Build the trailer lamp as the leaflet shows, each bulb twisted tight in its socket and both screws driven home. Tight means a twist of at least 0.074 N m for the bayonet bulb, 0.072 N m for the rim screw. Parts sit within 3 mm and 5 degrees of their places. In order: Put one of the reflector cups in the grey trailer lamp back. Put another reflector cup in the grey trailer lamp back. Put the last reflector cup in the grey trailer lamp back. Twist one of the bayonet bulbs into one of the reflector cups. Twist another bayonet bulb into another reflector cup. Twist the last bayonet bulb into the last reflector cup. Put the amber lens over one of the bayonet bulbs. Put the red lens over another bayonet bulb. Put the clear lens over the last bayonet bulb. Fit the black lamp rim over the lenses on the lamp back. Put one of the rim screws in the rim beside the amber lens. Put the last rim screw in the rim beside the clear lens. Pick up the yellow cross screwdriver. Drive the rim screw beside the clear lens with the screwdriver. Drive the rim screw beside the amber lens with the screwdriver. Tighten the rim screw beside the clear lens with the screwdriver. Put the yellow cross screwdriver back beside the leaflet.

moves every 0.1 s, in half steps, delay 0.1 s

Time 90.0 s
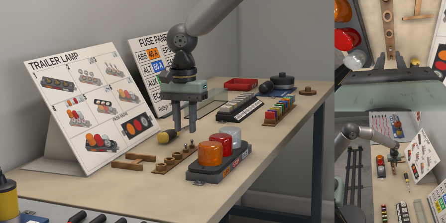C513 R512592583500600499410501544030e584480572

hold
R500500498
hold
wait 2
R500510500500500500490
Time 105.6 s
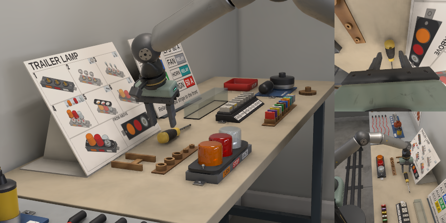C513 R499594610516594531411500545048e569500570

hold
R502514504
R503528506
R507540511
R508544515
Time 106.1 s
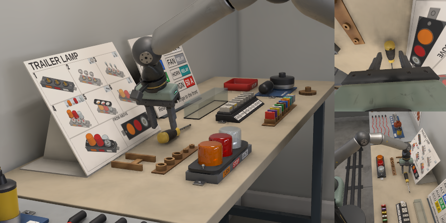C513 R500597611516594531411500545048e568501571

R507536513
R503524508
R502510504
hold
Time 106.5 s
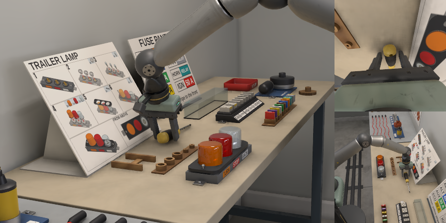C513 R501604613516594531411500545048e567504572

hold
R500500500500502500460
R500500500500502500460
R500500500500500500460
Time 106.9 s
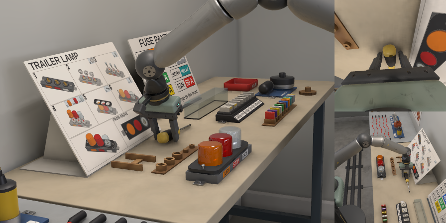C513 R501605613516594531411500546033e567504572

R500500498500500500490
R500500498500500500490
R500500500500500500490
hold
hold
R500500500
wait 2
R498484498
R497466492498500500500
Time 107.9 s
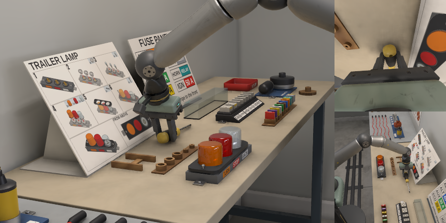C513 R501605613516594530411500546033e567504572

R486452462489500505500
R473448433481500510500
R467448414477498512500
R464450406474498513500
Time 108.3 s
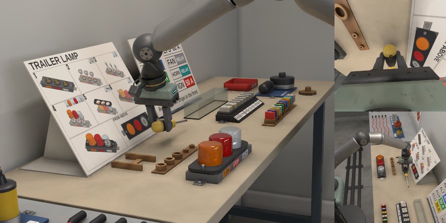C513 R496593600510598518411500545033e570497571

R462452403474500513500
R462454401472500513500
R460458399472500513500
R460458399472500513500
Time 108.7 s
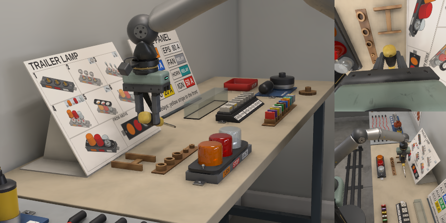C513 R487582578499600498411500545033e573493570

R460460399472500515500
R462462401472500515500
R460462399472500515500
R462466399472500513500
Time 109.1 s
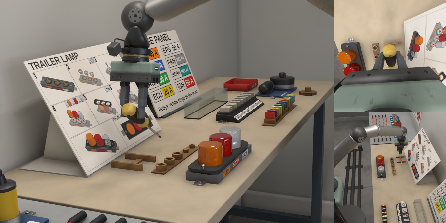C513 R479574555488597477411500545033e573493568

R467478412474500513500
R475494433479500512500
R487514468
R498528498
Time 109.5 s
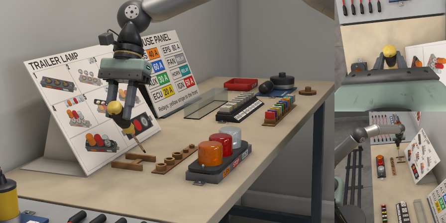C513 R473571540481591463411500545033e572494568

R505520513
R510502517
R514484524509500495500
R516476534517500490500
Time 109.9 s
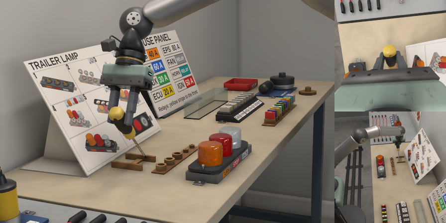C513 R475573544482592464411500545033e572494569

R523472547526498487500
R526470555530498487500
R528472555530500487500
R528478555528500485500
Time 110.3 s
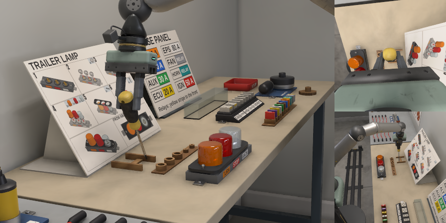C513 R481567555492598483410500545032e574490565

R525484549526500487500
R520490540521500490500
R518494536515500494500
R516496534511500495500
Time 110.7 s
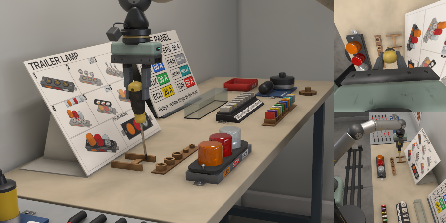C513 R485564564499600498410500544032e575489563

R513498528
R510500519
R507500513502500498500
R502498504
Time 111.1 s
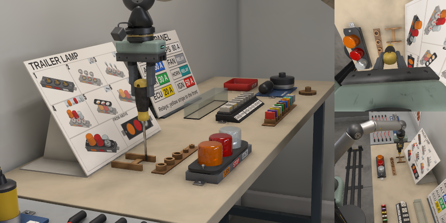C513 R487564569500600500410500545032e576488565

R498494498
R497488494
R497490494
hold
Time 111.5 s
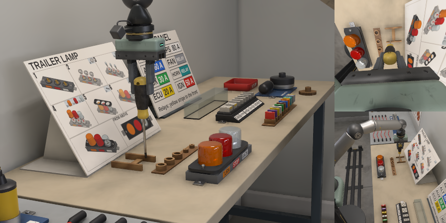C513 R487563568500600501410500544031e576488564

hold
R502484500
R508466501
R535454508
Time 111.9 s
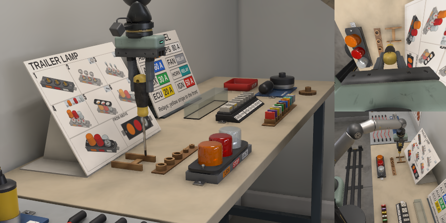C513 R487560568500600501410500544031e576488564

R565452517498498500500
R586456523e577424516
R594468524e583428515
R596472526
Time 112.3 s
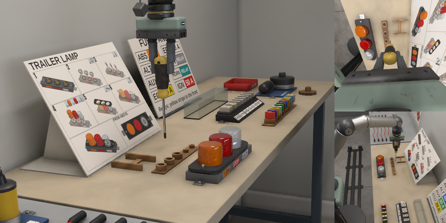C513 R505550573500600500410500544031e593471566

R598472527500498498500
R598474527
R598478527500498500500
R598488527500498500500
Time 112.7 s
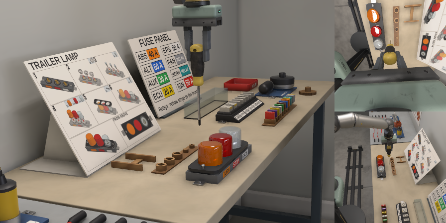C513 R524545578500600500410500543031e608462566

R594500524500498498500
R574522520500498498500
R551538513
R525538509
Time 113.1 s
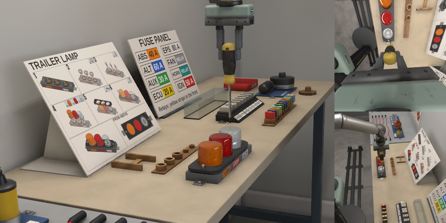C513 R543548583500600500409500541031e624455565

R510526503
R502514500
hold
hold
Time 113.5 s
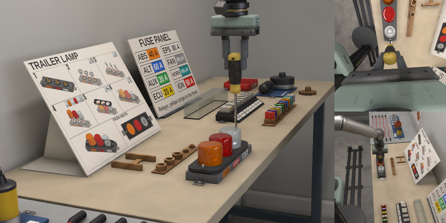C513 R545553584500600500409500541031e624455565

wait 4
R500510500500498500500
R500520500
R500520500
R500514500
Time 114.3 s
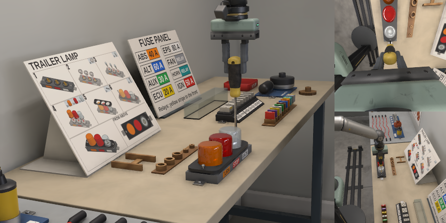C513 R545556583500600500409500540031e623455565

R500510500
R500506500500508500500
R500504500502544500500
R500504500502582500500
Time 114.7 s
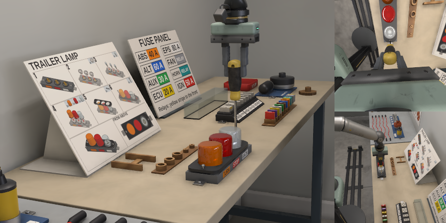C513 R545557583500600500415500553031e622456565

R500506500500598500500
R500506500500602500500
R500506500502602500500
R500506500502602500500
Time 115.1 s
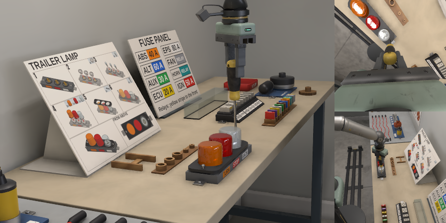C513 R545557583500600500466500594031e622456564

R500506502500604500500
R500506502500604500500
R500506500500602500500
R500506500502602500500
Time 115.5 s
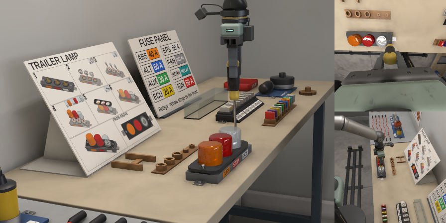C513 R545557583500600500542500591031e621456562

R500506500500604500500e498502498
R500506500500602500500
R500506500500602500500
R500506498502602500500
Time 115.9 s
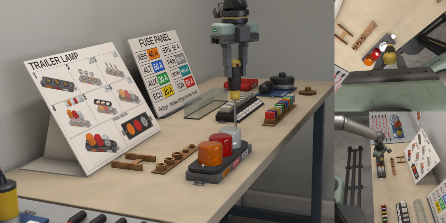C513 R545557584500600500597500525031e621456560

R500506498500602500500
R500506500500604502500
R500506500500604500500
R500504500500602500500
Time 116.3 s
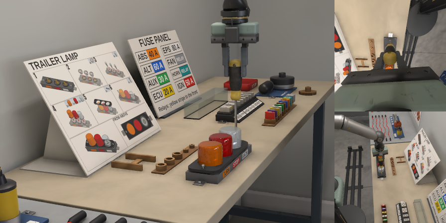C513 R545557583500600500591500458031e621456559

R500504500500602500500
R500504500500596502500
R498504498500560500500
Re500500504
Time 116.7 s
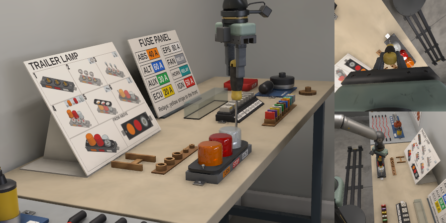C513 R545557583501600500539500408031e620456556

hold
hold
R500498500500502502500
R502496500500494502500
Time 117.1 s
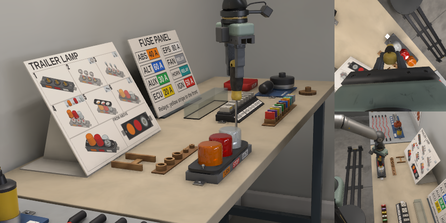C513 R545557583501600500537500407031e620456557

R502494500500456502500
R500496500500416500500
R498500500500400500500
R498500500500398500500
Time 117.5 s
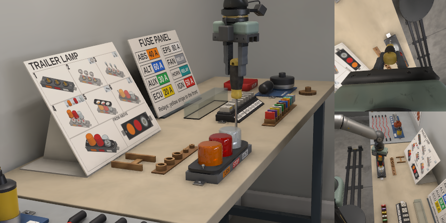C513 R545557583500600500580500439031e621456558

R500500500500396500500
R500500500500396500500
R500500500500398500500
R500498500500398500500
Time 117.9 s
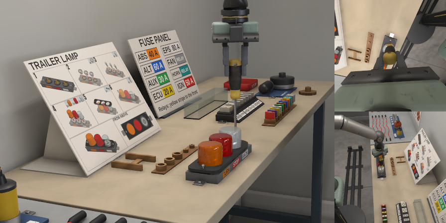C513 R545557583500600500599500515031e622456560

R500498500500396500500
R500500500500396500500
R500500500500396500500
R500500500500398500500
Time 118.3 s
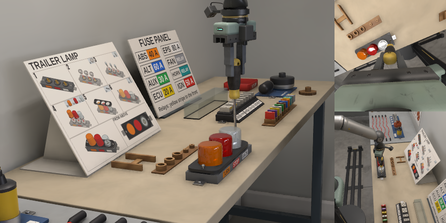C513 R545556583500600500558501581031e622456561

R500500500500398500500
R500500500502396500500
R500500500502396500500
R500500500500396500500e502498514
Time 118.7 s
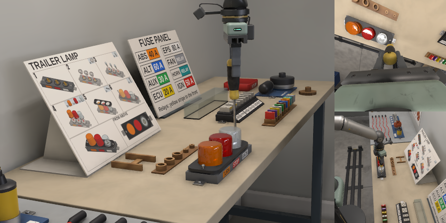C513 R545556583500600500483500598031e622456562

R500500500500396500500
R500500500500398500500
R500500498500396500500
R500498500500396500500
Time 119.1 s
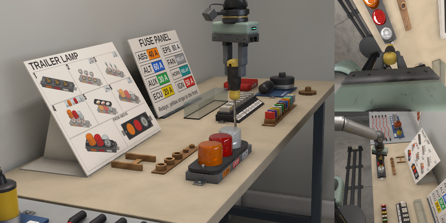C513 R545557583500600500417500556031e623455565

R502498500500398500500
R500500500500396500500
R500500500500396500500
R500500500500404500500
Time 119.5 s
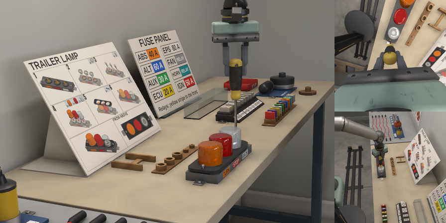C513 R545556583500600500402500479031e623456566

R500504500500442502500
R500506500500480502500
R500504500
hold
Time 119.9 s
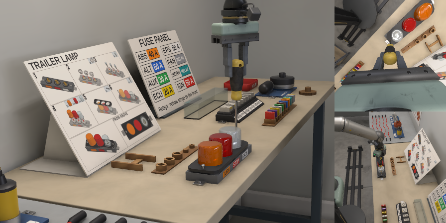C513 R545557583500600500411500454031e623456567

hold
R500502500500544500500
R500502500500584500500
R500502500500596500500
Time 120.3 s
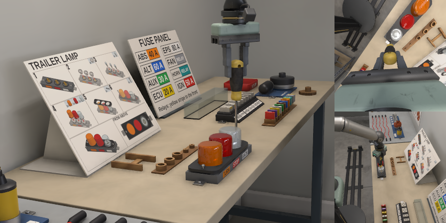C513 R545557583500600500401500485031e623456566

R500504500500598500500
R500504500500598500500
R500504500500598500500
R500504500500598500500
